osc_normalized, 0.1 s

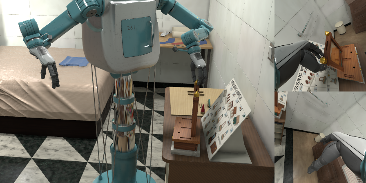R 189 -540 395, -1 1 -100, 100 -1 -1, 96, tips 15 -12 123, 21 106 124, 4 106 125. L 427 118 307, 3 -1 -100, -96 27 -3, 30, tips 15 -24 124, 24 -70 125, 7 -69 125. Base. Camera 1310 -1065 832, -69 62 -38, 66 75 1

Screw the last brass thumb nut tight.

[0.000, 0.000, 0.000, 0.000, 0.000, 0.000, -1.00, 0.000, 0.000, 0.000, 0.000, 0.000, 0.000, 0.000, 0.000, 0.000, 0.003, -0.005, -0.004, -0.013, 0.001, 0.088, 0.38, 0.000, 0.000, 0.000, 0.000, 0.000, 0.000, 0.000, 0.000, 0.000, 0.000, 0.000, 0.000]
